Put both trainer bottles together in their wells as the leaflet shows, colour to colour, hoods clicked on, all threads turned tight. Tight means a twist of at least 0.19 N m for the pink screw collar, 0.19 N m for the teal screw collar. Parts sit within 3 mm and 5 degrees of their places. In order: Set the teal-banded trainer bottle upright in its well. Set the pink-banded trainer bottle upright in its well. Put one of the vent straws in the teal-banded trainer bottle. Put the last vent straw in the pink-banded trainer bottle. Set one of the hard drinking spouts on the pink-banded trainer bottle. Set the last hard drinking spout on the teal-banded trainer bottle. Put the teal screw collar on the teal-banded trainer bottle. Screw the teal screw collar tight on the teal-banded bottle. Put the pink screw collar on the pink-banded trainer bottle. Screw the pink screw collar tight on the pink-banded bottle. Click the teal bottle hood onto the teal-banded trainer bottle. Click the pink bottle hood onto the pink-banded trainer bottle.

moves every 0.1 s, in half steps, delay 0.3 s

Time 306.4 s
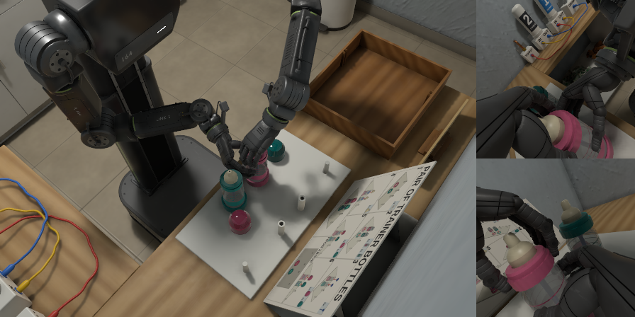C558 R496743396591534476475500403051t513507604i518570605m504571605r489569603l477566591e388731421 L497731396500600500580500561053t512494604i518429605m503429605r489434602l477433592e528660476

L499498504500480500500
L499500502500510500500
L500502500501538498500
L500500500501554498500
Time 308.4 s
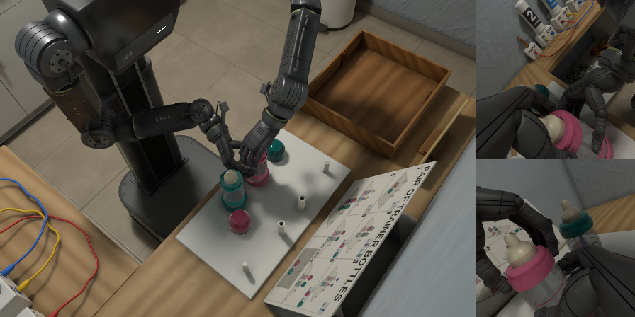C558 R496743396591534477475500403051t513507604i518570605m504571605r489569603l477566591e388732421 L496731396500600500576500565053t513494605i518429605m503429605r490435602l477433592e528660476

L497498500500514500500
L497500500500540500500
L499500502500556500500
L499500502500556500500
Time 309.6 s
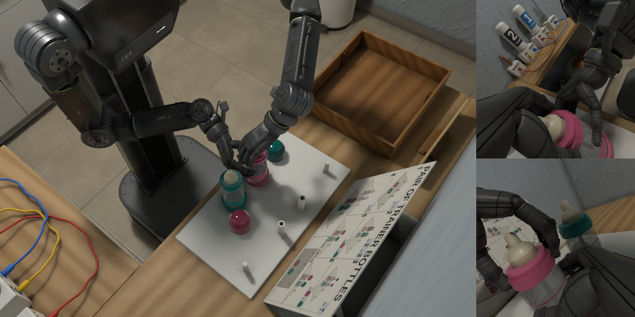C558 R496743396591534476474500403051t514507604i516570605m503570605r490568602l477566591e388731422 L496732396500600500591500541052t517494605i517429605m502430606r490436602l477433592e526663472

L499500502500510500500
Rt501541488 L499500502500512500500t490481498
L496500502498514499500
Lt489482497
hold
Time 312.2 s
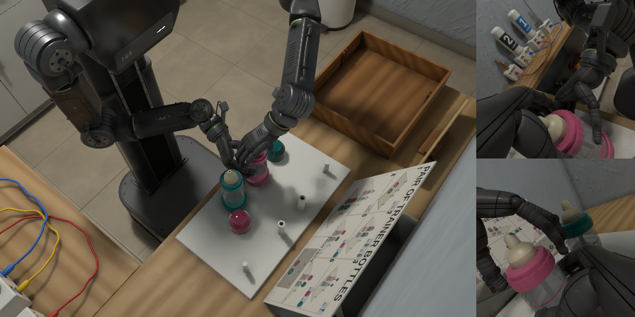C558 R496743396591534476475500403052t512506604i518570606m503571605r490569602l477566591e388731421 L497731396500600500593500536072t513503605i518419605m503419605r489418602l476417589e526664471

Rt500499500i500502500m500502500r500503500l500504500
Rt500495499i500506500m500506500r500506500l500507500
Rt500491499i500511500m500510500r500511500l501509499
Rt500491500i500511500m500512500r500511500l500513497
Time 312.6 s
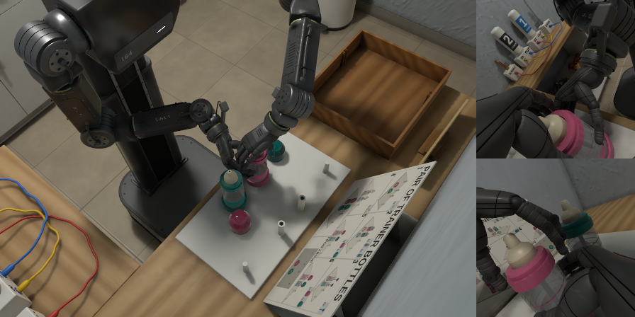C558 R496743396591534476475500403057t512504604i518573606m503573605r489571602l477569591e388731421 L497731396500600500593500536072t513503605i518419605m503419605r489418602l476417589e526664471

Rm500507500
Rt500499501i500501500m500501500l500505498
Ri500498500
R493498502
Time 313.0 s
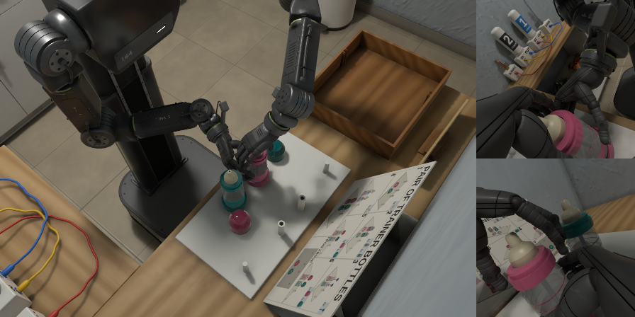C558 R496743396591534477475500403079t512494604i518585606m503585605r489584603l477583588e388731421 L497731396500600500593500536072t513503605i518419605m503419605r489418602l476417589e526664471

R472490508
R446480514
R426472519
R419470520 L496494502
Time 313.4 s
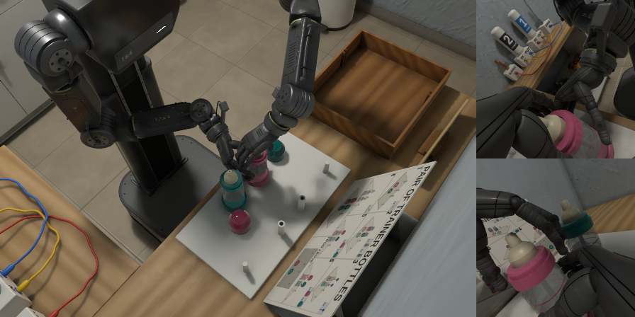C558 R494742397591534477475500403075t512495605i518583606m503583605r489584603l477583588e387731421 L497732396500600500593500536072t513503605i518419605m503419605r489418602l476417589e526664471

R423470519 L496474502
R429472515499498502500e436492498 L499450502500498500500
R434470504496496505500e438490484 L500418500503494500500e508452509
R438466489495490509500 L500396500504486501500e509438511
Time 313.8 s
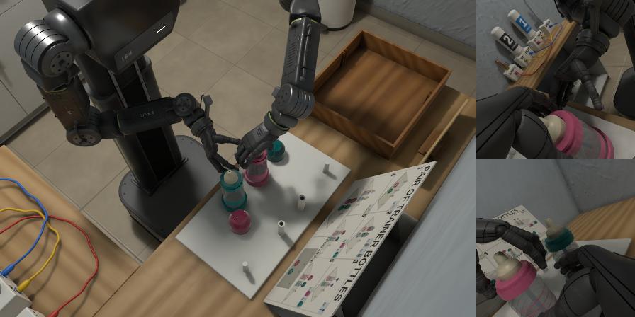C558 R481737400591534477475500403075t512495605i518583606m503583605r489584603l477583588e374730423 L496729396500600500593500536072t513503605i518419605m503419605r489418602l476417589e526664471

R451464466493484515500 L498378499506478502500e505426515
R463462445493478520500 L497376500510468503500e504426520
R477462428491472526500 L499390502512462505500e503434524
R485460419489470528500 L502414504515458505500e500442521
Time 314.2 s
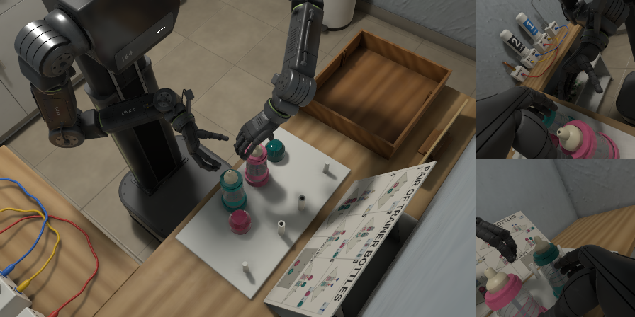C558 R471732397590540482482496402075t512495605i518583606m503583605r489584603l477583588e363728419 L497712396499600502590500544072t513503605i518419605m503419605r489418602l476417589e527654474

R488458416488468529500 L506452508513456506500
R488460416488468529500 L508484512513456506500
R488460416487466531500 L510510513512454505500
R488460416488466532500 L510524516513454503500
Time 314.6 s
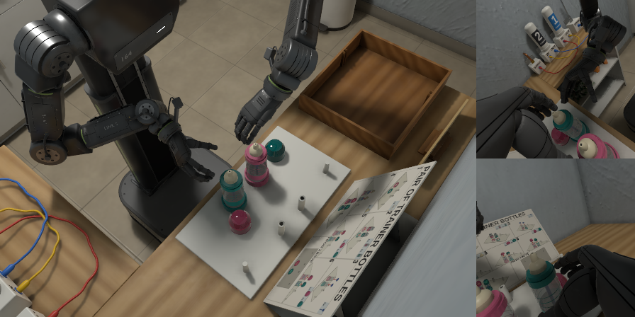C558 R468727386585552493498490401075t512495605i518583606m503583605r489584603l477583588e359724401 L497699396496600509579498562072t513503605i518419605m503419605r489418602l476417589e528643477

R488458416488468532500 L513530516513454503500
R488458416490468531500e488398376 L513532516513456503500e501488517
R489460417490468531500e486388388 L513532516512456505500e501486514
R489460417490468531500 L511532518512456505500
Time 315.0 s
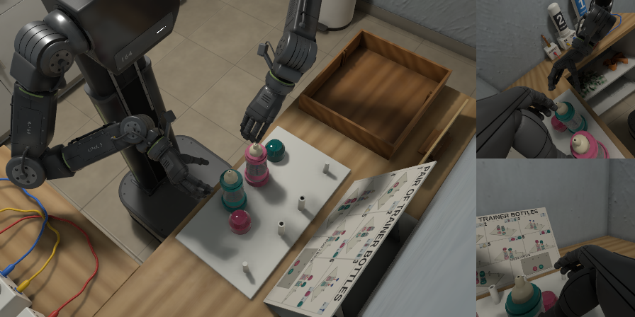C558 R466720369573568506523484404075t512495605i518583606m503583605r489584603l477583588e356713378 L499702399489598515556493583072t513503605i518419605m503419605r489418602l476417589e528642482

R488462419490468531500 L513530519508454507500
R490462423489470528500 L512530520503454505500
R489466433489474525500 L512530520499454504500
R491470445493478520500 L512530520496454505500
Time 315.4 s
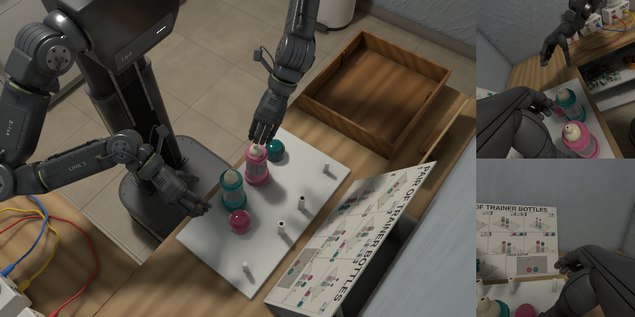C558 R464714355557581514544484412075t512495605i518583606m503583605r489584603l477583588e354694361 L501708401482597517533489594072t513503605i518419605m503419605r489418602l476417589e529639484

R495480466495486515500 L513530522495454506500
L513532522493454505500e502496523
R498496499499498502500 L513532522493454505500e505510528
L512532520493452505500e510532535
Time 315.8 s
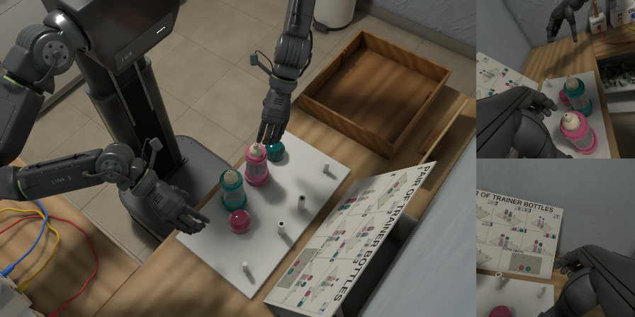C558 R462710346546587517556486418075t512495605i518583606m503583605r489584603l477583588e353682355 L503714404475596510506492599072t513503605i518419605m503419605r489418602l476417589e529637489

L509532521493452505500e513556543
L512532520493452505500e514572551
L512532520492452503500e509576545
L514532520492452503500
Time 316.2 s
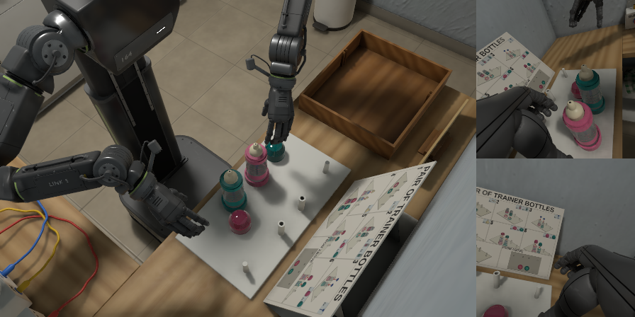C558 R462710346546587516556486419075t512495605i518583606m503583605r489584603l477583588e353682354 L505718407472596500482495598072t513503605i518419605m503419605r489418602l476417589e530641495

R499500502 L513530519490452505500
L513532519492452506500
L512532520492454506500
L509532521493454505500
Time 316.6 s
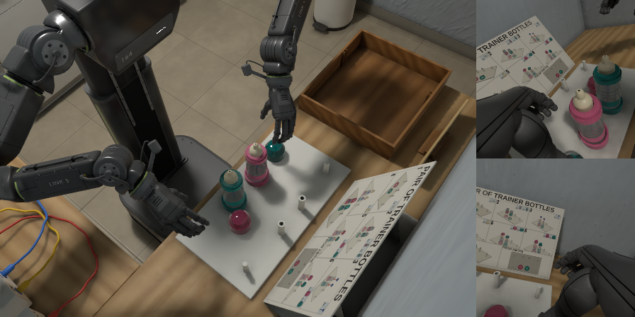C558 R462710346546587516556486419075t512495605i518583606m503583605r489584603l477583588e353682354 L507724410471595488456498590072t513503605i518419605m503419605r489418602l476417589e531653503

L509536521492454503500
L508540518492454503500
L507552516493456505500
L504562511495462503500e491554492
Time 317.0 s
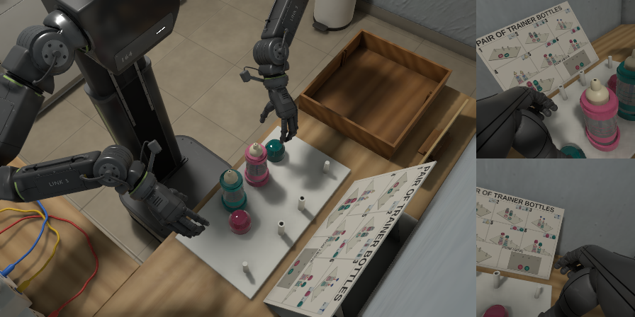C558 R462710346546587516556486419075t512495605i518583606m503583605r489584603l477583588e353682354 L509731413473593474430500572072t513503605i518419605m503419605r489418602l476417589e530663507

L502566507496472502500e492546485
L500560506497482500500
L499540504499490502500
hold
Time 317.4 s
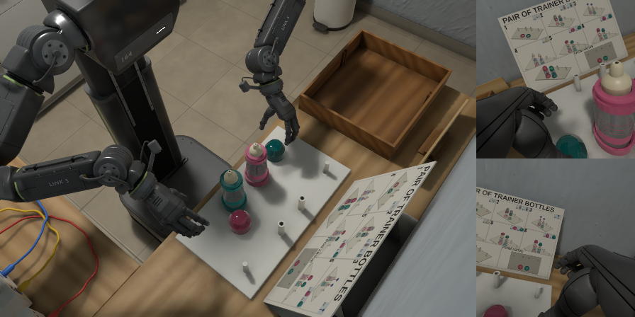C558 R462710346546587516556486419075t512495605i518583606m503583605r489584603l477583588e353682354 L510739414477592467418500557072t513503605i518419605m503419605r489418602l476417589e529673507

hold
hold
L499516502
L500532500
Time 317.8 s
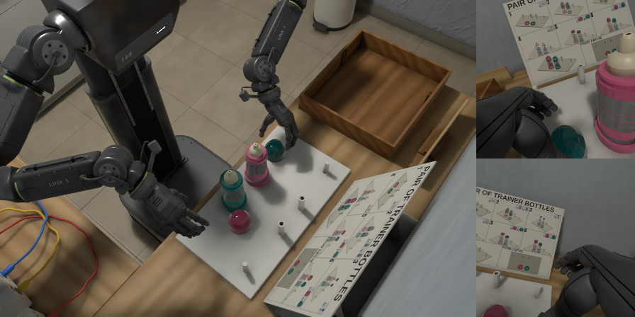C558 R462710346546587516556486419075t512495605i518583606m503583605r489584603l477583588e353682354 L510745414478591465415500553072t513503605i518419605m503419605r489418602l476417589e528676506

L500550503
L500556503
L500552503
L499540502
L499522502
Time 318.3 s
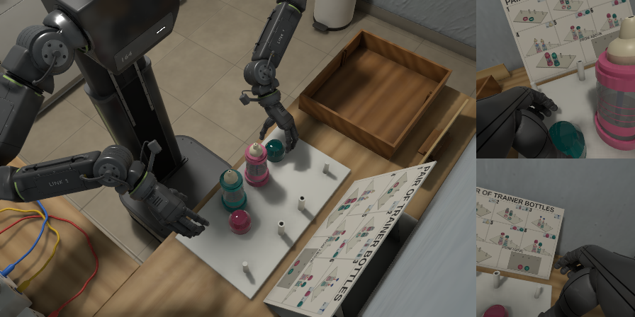C558 R462710346546587516556486419075t512495605i518583606m503583605r489584603l477583588e353682354 L511750414478591465415500553072t513503605i518419605m503419605r489418602l476417589e527680505

hold
hold
Lt500497500i500502500m500502500r500502500l500502501
Lt500495500i500505500m500505500r500504500l500504502
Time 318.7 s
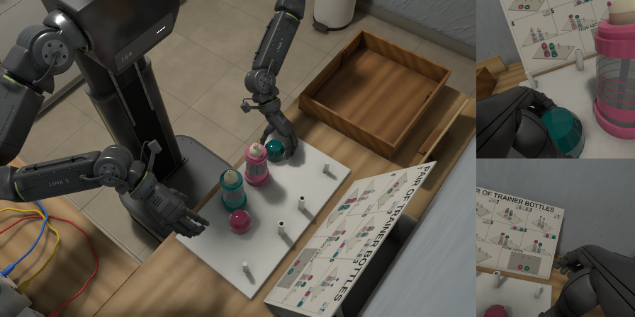C558 R462710346546587516556486419075t512495605i518583606m503583605r489584603l477583588e353682354 L510757414478591465415500553072t513503605i518419605m503419605r489418602l476417589e526683505

Lr500504500
Lt500496500i500504500m500505500r500504500l500504502
Lt500495500i500505500m500505500r500504500l501504502
Lm500505500r500504500l501504501
Lt500496500i500505500m500505500r500505500l500505501
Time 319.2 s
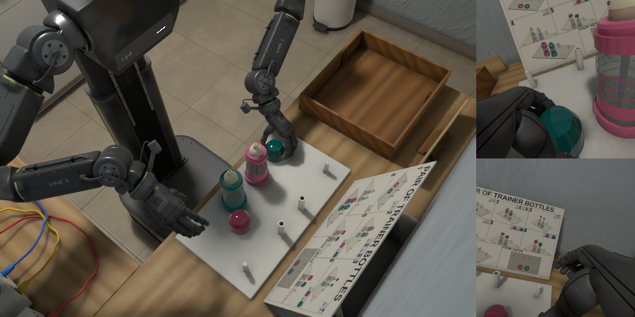C558 R462710346546587516556486419075t512495605i518583606m503583605r489584603l477583588e353682354 L510757414478591465415500553063t513499605i518423605m503423605r489422602l476421590e526683505

Lt500501500i500505500m500505500r500505500l500504500
Lt500492500i500504500m500502500r500506500l499503499
Lt501472496i499512499m500506499
Lt503455488i499520497m500509498
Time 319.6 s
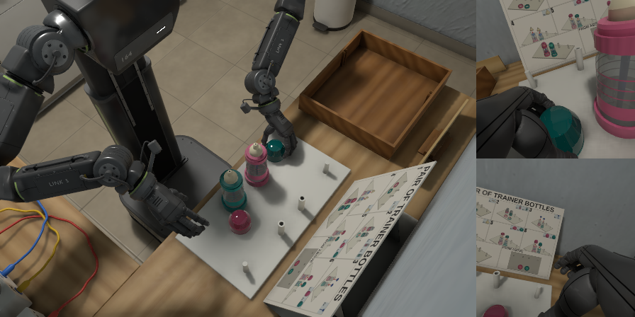C558 R462710346546587516556486419075t512495605i518583606m503583605r489584603l477583588e353682354 L510757414478591465415500553055t513496605i518428605m503428606r490427602l478429593e526683505

Lt504453485i499524496m500513497
L499496502t505454483i499529494m501518496r500502500l500501500
L500476503498502499500i499530493m501520495r500505500l500504500e507482501
L500450503498504499500i499531493
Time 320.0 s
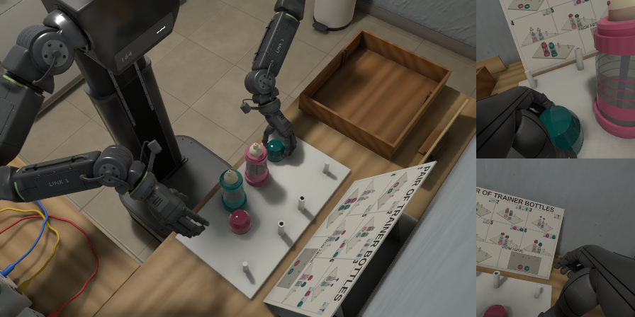C558 R462710346546587516556486419075t512495605i518583606m503583605r489584603l477583588e353682354 L510757414478591465415500553050t512490604i518428605m503428605r490432602l477431592e526683505

L500418503500508500500r500507499
L499394502500512500500
L500378500500518500500e517422523
L498372499500520500500e516414524
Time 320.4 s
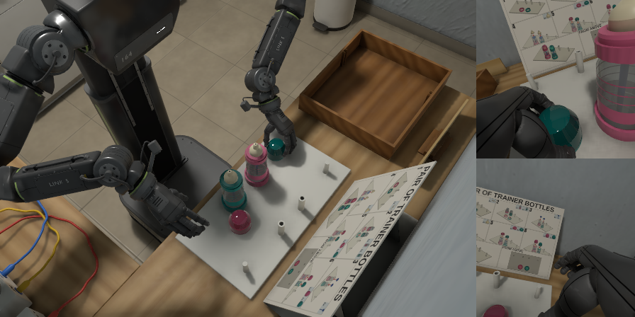C558 R462710346546587516556486419075t512495605i518583606m503583605r489584603l477583588e353682354 L511750414478591465416500555047t514488605i517429605m503429605r489435602l477435592e527679506

L495372496500522500500t503456482i500529493m500517496r501505499e511416518
L489378488500522500500e509420508
L477394472500520500500e509434484
L461412453500520500500
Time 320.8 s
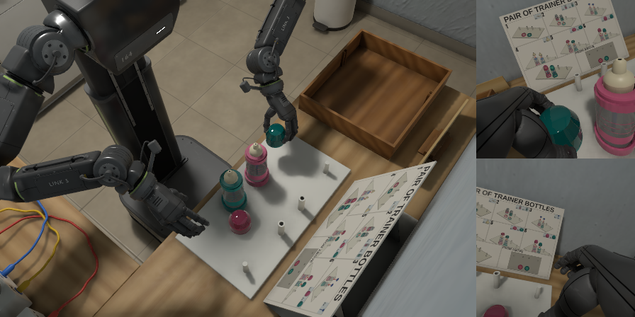C558 R462710346546587516556486419075t512495605i518583606m503583605r489584603l477583588e353682354 L510729414474591468422500563046t514489605i517430605m503430605r489436602l477435592e530665510

L442434429500520500500
L431452412500518500500
L421464401500518500500t502456482m501517496e496480378
L418468399500518500500
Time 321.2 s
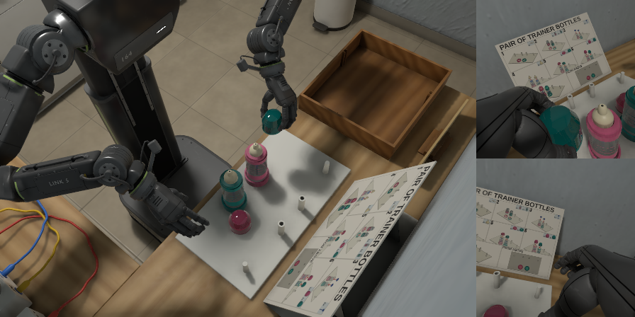C558 R462710346546587516556486419075t512495605i518583606m503583605r489584603l477583588e353682354 L506714409471591471430501571046t514489605i518430605m503430605r490436602l477435592e531656504

L420470400500518500500
L423476405499518502500
L434494420499520502500e471500404
L448514437497522500500e474506425
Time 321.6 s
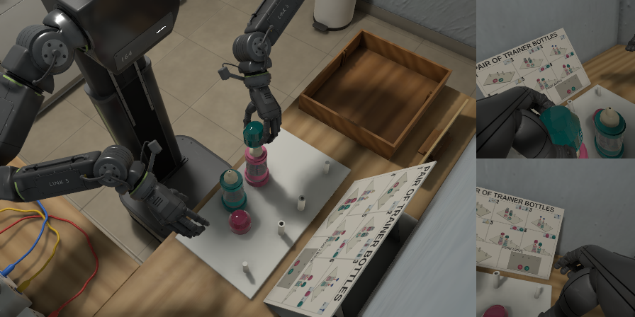C558 R462710346546587516556486418075t512495605i518583606m503583605r489584603l477583588e353681354 L493708392469592475438500578046t514489605i518430605m503430605r490436602l477435592e530653483

L469532460498520499500
L486540480497516500500
L495534496499510502500
hold
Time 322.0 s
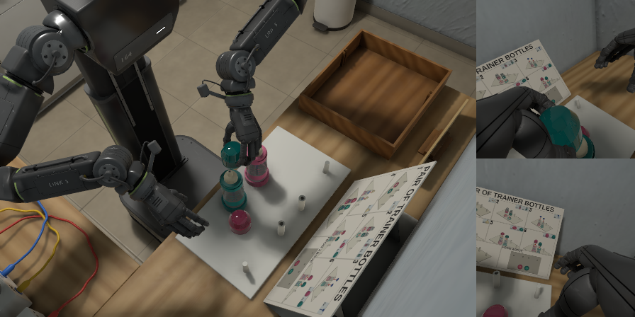C558 R462710346546587516556486419075t512495605i518583606m503583605r489584603l477583588e353681354 L482708377465592480449500586046t514489605i518430605m503430605r490436602l477435592e526653469

hold
hold
hold
hold
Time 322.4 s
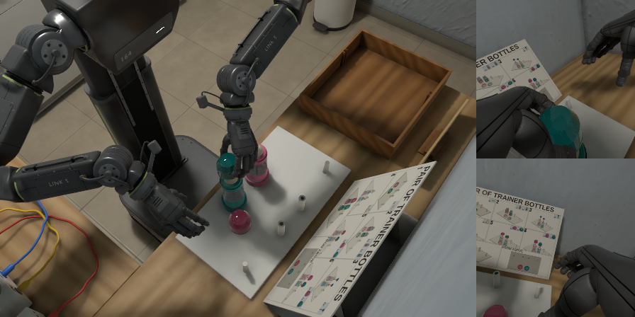C558 R462710346546587516556486419075t512495605i518583606m503583605r489584603l477583588e353681354 L481713376464591481453500588046t513489605i518430605m503430605r490436602l477435592e525656468

hold
L502500504
hold
hold
Lt501456482
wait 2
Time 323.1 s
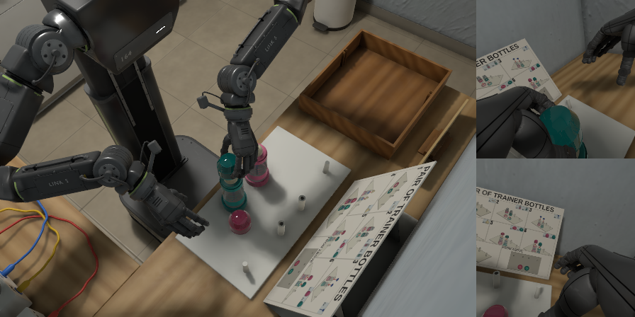C558 R462710346546587516556486419075t512495605i518583606m503583605r489584603l477583588e353681354 L481713376464591481453500588046t513489605i518430605m503430605r490436602l477435592e525656469

L499500504
L499504504
L498514506t506455482i498527493r500505499
L498522506
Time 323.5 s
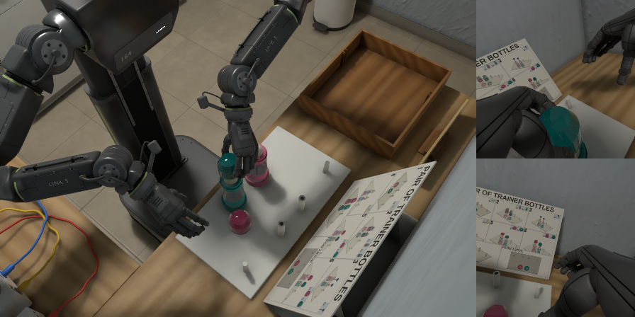C558 R462710346546587516556486419075t512495605i518583606m503583605r489584603l477583588e353681354 L481713376464591481453500588046t510489604i519431605m504430605r490435602l477435592e525656469

L499534504
L500542503
L500544503
L499540504498500499500
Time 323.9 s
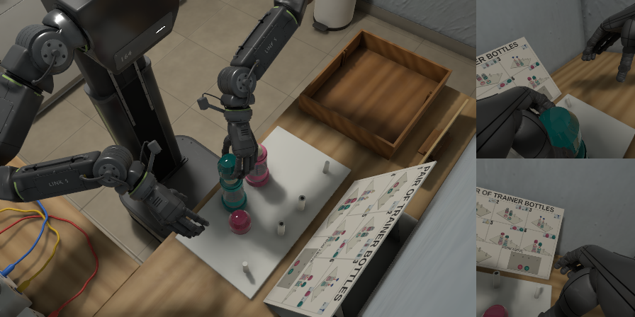C558 R462710346546587516556486419075t512495605i518583606m503583605r489584603l477583588e353681354 L481717377464591481453500588047t510490604i517431605m503430605r489435602l477435592e525658469

L500530503t506454482
L500524503
L500520503e497510495
L499520504
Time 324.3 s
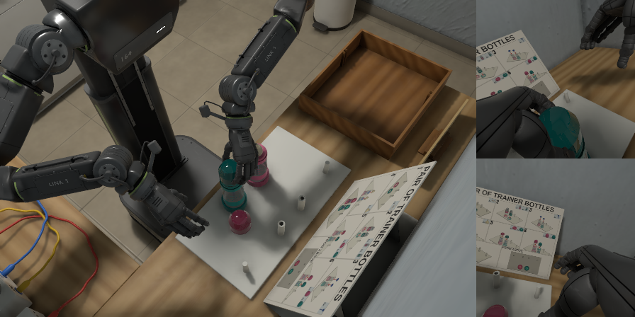C558 R462710346546587516556486419075t512495605i518583606m503583605r489584603l477583588e353681354 L481723377464591481453500588048t511491604i517431605m503430605r489435602l477435592e525664469

L499522504
L499528504m501517496r501503500
L500530503
Lt503452481i499528494m500516496r500506499
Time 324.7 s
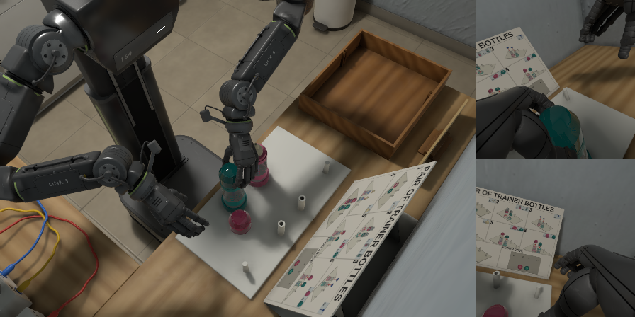C558 R462710346546587516556486419075t512495605i518583606m503583605r489584603l477583588e353682354 L481726377464591480453501588050t514492605i518429605m503429605r489435602l477435592e524665468

L500514503
L499502504
L499490504
L497480503
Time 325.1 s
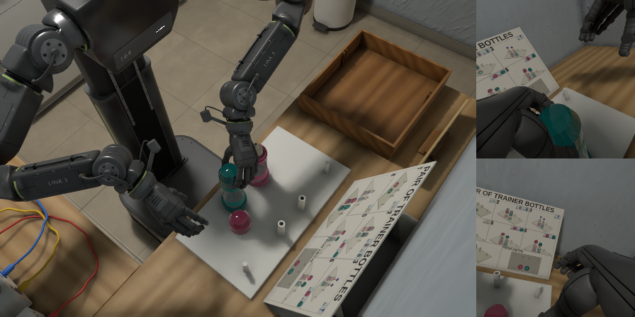C558 R462710346546587516556486419075t512495605i518583606m503583605r489584603l477583588e353682354 L481726377464591479453502588050t517492605i519429605m503429605r489436602l477435592e524666468

L497480503
hold
hold
hold
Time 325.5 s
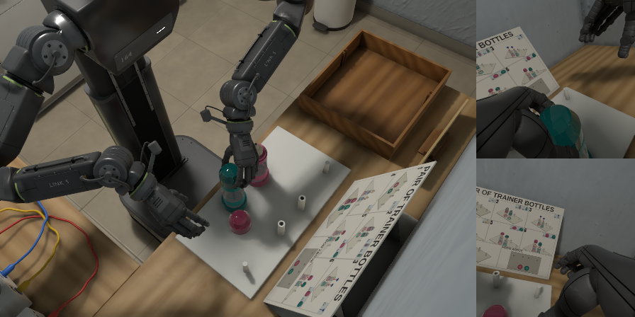C558 R462710345546587517556486419075t512495605i518583606m503583605r489584603l477583588e353682354 L481724377464591480453501588050t516491605i518428605m502429605r489436602l477435592e525664468

hold
L500502503
L500506503
L499510504
L499510504t501462489i499522497m501513498r501504500
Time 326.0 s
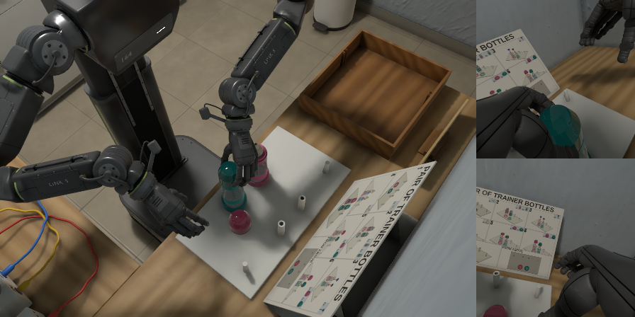C558 R462710346546587517556486419075t512495605i518583606m503583605r489584603l477583588e353682354 L481724377464591480453501588050t516491605i518428605m502429605r489436602l477435592e525664469

Lt500486499i500508500m500504500r500501500
Lt500501500i500499500m500499500r500499500l500499500
Lt500501500i500499500l500498500
Lt500501500i500498500m500498500r500498500l500497500
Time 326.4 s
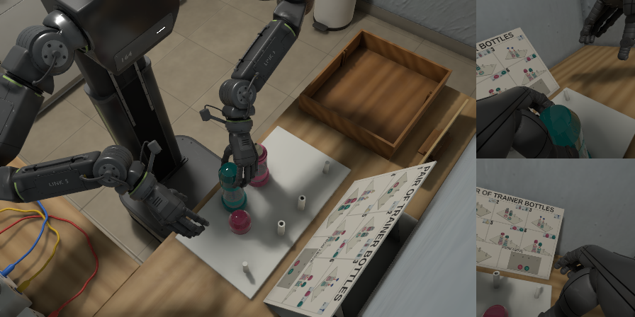C558 R462710346546587516556486419075t512495605i518583606m503583605r489584603l477583588e353682354 L481725377464591480453501588051t516492605i518428605m502428605r489435602l477435592e525665469

Lt500501500i500498500m500498500r500497500l500497500
Lt500504499i500495500m500494500r500493500l500493500
Lt499510499i500490500m500490500r501488500l500488498
Lt498510500i500489500m501488500r501486500l500487497
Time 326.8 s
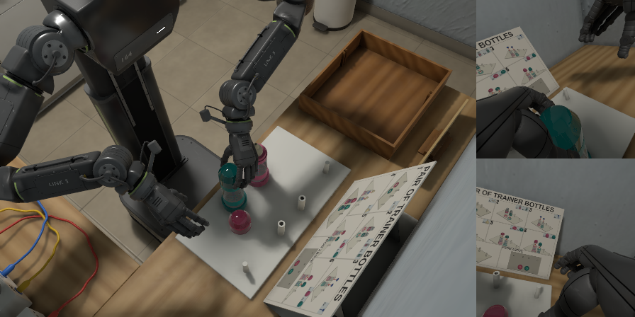C558 R462710346546587516556486419075t512495605i518583606m503583605r489584603l477583588e353682354 L481726377464591480453501588057t516495605i518425605m502426605r488433602l477432592e524665469

Lt497507500i500494500m501493500
Lt498501500i499500500m501499500
Lt499499500i500504500m500503500
R502500504t500502500i500499500m500499500r500498500l500499500 L500496503i500503500
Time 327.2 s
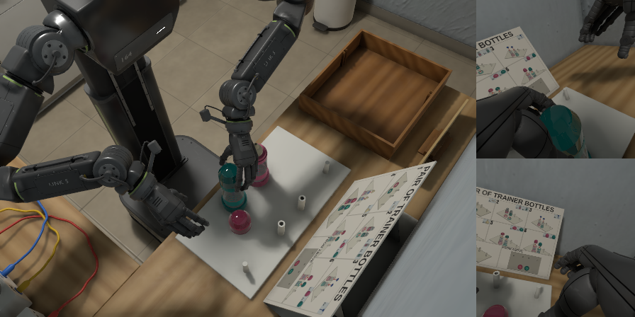C558 R462710346546587516556486419075t512495605i518583606m503583605r489584603l477583588e353682354 L481726377464591480453501588078t514505604i518414605m503414605r489419602l476418589e525665469

R512514510500492503500t501509502i500496501m500497500 L500478503m500502500e503480500
R525530516502484504500t500501500i500499500m500499500r500499500 L503458505e504466501
R540550524502476507500t500510501i500495501m500497500 L511442515500498500500e511454515
R548562528503470508500t501524500i500488501m500494500 L522438527497494500500e515462531
R555572531503466508500t500499500i500501500m500499500 L539446547496488499500e521470555
